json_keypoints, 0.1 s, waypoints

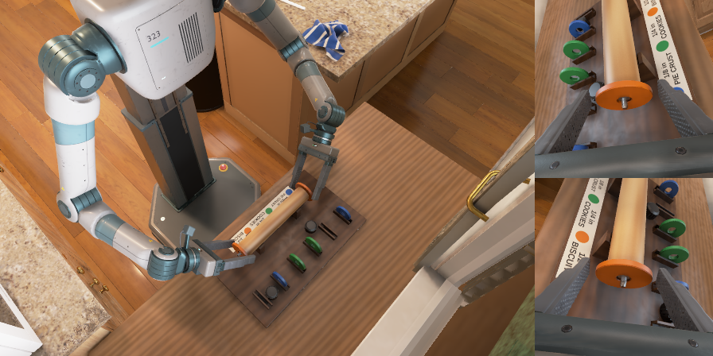R 495 -177 79, 28 74 -61, 90 0 43, 92. L 497 112 79, 28 -75 -60, -91 0 -42, 92. Base. Camera 839 -405 1248, -34 35 -87, 72 70 -1
{"right": {"points": [461.1, -266.2, 151.9, 444.5, -177.5, 54.9, 546.0, -177.2, 102.7]}, "left": {"points": [462.6, 201.5, 151.1, 445.9, 111.7, 55.2, 547.5, 112.0, 102.7]}, "base": [0.0, 0.0, 0.000]}

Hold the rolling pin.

{"right": {"points": [459.7, -267.2, 155.9, 442.5, -178.2, 59.4, 544.3, -178.1, 106.5]}, "left": {"points": [460.9, 202.9, 154.5, 444.1, 112.9, 58.8, 545.7, 113.3, 106.3]}, "base": [0.3, 0.2, 0.000]}
